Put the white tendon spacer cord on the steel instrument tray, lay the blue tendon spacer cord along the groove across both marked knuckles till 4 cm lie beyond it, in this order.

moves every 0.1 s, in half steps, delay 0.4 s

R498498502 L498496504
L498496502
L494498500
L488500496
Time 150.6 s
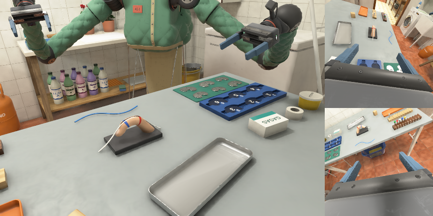C526 R378534481541555428411507455110e320585610 L557544431416538462457495590110e641584556

L482500494
L474502490502500500500
L464504486
L458506481502500498500e490486466
L454506479502500498500e492482464
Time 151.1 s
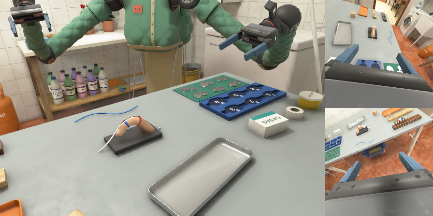C526 R378534481541555428411507455110e320585610 L556545430416538463457494590110e640584555

R500496504 L448508477504498498500e489482460
L442510475e485484456
L440512475504498498500e483482454
L438514475e483480452
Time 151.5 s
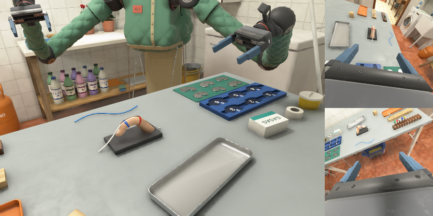C526 R378534481541555428411507455110e320585610 L549546427416539463457493590110e639583550

L436514473502498496500e483478452
L436516473502498496500e481476450
L436518475502496496500e481474450
L438520475502496494500e481472452
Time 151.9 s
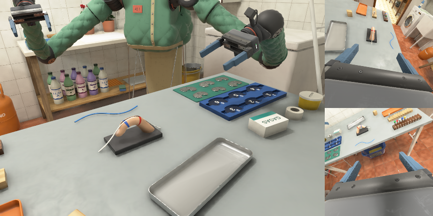C526 R378534481541555428411507455110e320585610 L538549421416541464457491590110e637579543

L440520475502496494500e481470452
L446520475502496494500e481468454
L452524477500496494500e483468456
L456524477500496494500e483468458
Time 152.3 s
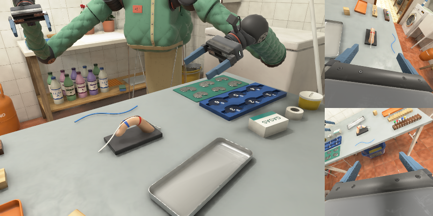C526 R378534481541555428411507455110e320585609 L525554415418544464455490589110e635573534

L462524479500494492500e485468462
L466522482498494492500e484468464
L474522482498494492500e486470468
L478522482498496494500e486470468
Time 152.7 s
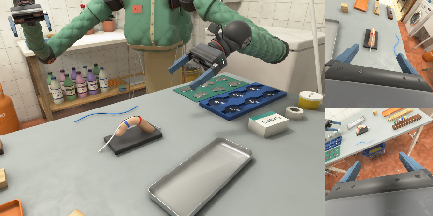C526 R378534481541555428411507455110e320585610 L513559409421548462452491587110e633566525

L484520484498496494500e486472472
L488520486498496494500e486474474
L492518486498496494500e486478476
L494516486498496494500e488478478
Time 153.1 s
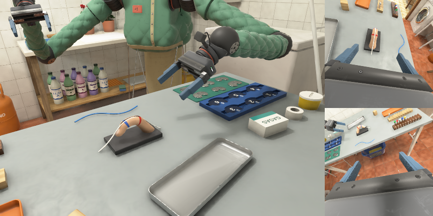C526 R378534481541555428411507455110e320585610 L506565404425552459449494586110e632558519

L496514490498496496500e488480480
L498510492498496496500e490488486
L502508494e488492486
L500504496500498498500e490494488
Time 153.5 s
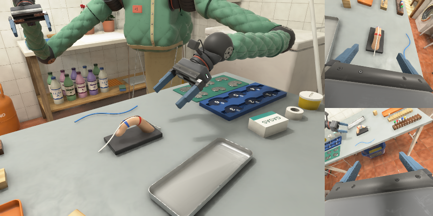C526 R378534481541555428411507455110e320585610 L504570401428555456446497584110e631551515

L500502496498498498500e490494488
Le488502490
L500498500
hold
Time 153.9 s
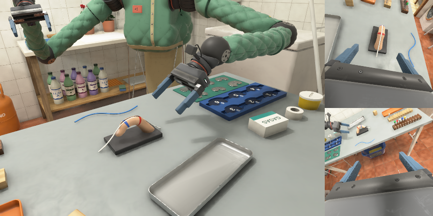C526 R378534481541555428411507455110e320585610 L504573398431556454444499583110e631547513

hold
hold
hold
hold
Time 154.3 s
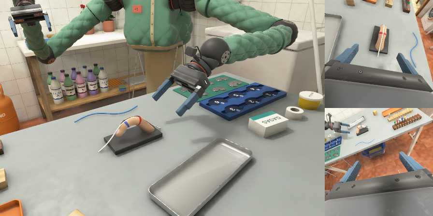C526 R378534481541555428411507455110e320585610 L504574397432556453444500583110e631545513

L498492506
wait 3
L494508502500500500478
L488520500500500500460
L482530498500500500460
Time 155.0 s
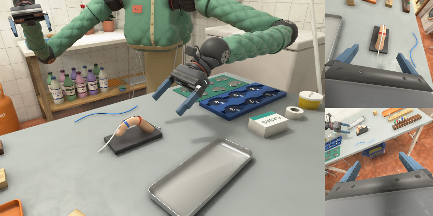C526 R378534481541555428411507455110e320585610 L504573398432556453443500583110e631545513

L482532496500498500460
L482534498500500500464
L482534500500500500475
L486530498
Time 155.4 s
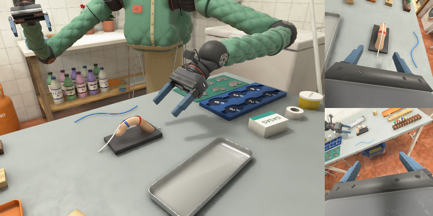C526 R378534481541555428411507455110e320585610 L502576397432556453444500583074e630546512

L490526498
L490522498
L492518500
L496508500
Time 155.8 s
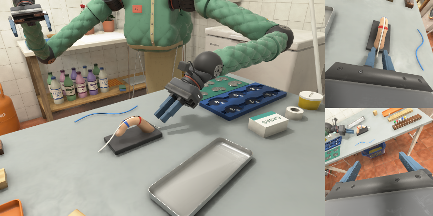C526 R378534481541555428411507455110e320585610 L499584396432557453443500582020e627550511

hold
hold
L500494502498500500480
hold
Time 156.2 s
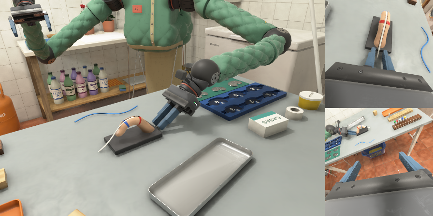C526 R378534481541555428411507455110e320585610 L497589395432557453443500582020e625553510

hold
hold
hold
L498486502
L498474502
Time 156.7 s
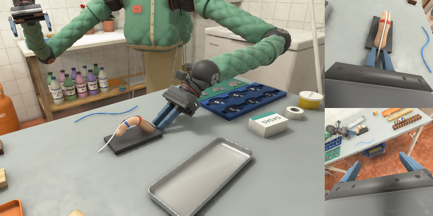C526 R378534481541555428411507455110e320585610 L497589395432556453443500582008e625553510

L496460502
L496454502
L496456502
L498468502
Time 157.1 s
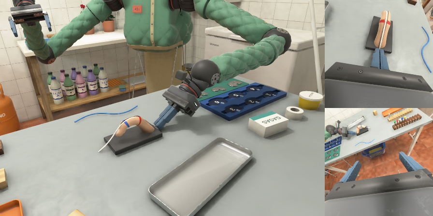C526 R378534481541555428411507455110e320585610 L497589395432556453443500582001e625553510

L498482502
L498492502
hold
hold
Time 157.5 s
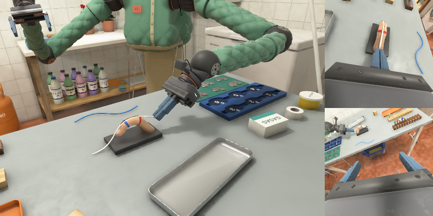C526 R378534481541555428411507455110e320585610 L497581395432556453443500582001e625551509

L492478498
L484458492500498500500
L474430486500496500500
L466408480e461478459
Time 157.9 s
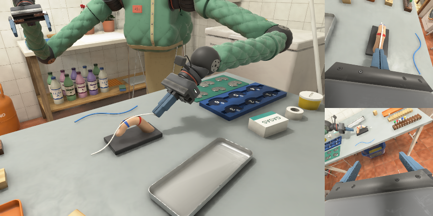C526 R378534481541555428411507455110e320585610 L497579395432556453443500582001e625550509

R498498504 L460394475500496500500
L458388473498496502500
L458390475498494502500
L460390471
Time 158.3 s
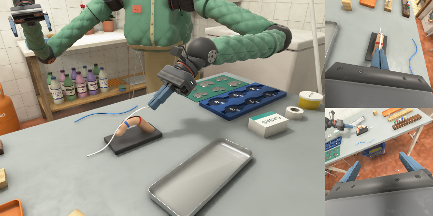C526 R378534481541555428411507455110e320585610 L493570392433556452442500581001e623549506

L472400464498494500500
L487406452498494502500
L515438442498494502500
L535464436498496502500
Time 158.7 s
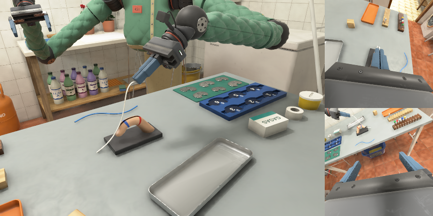C526 R378534481541555428411507455110e320585610 L485548386434555450439500580001e615543498

R502496502 L549484435498494500500
L551492439
L551496439500496502500
L553496439498496502500
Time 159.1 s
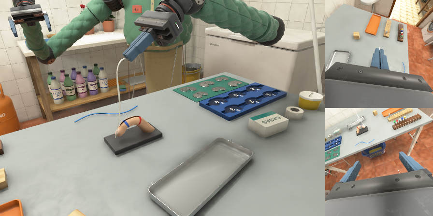C526 R378534481542555428411508455110e320585610 L484533375435554447437500577001e607537491

R498498502 L551496441498494502500
L551496439
L551496439498494500500
L551494439498494500500
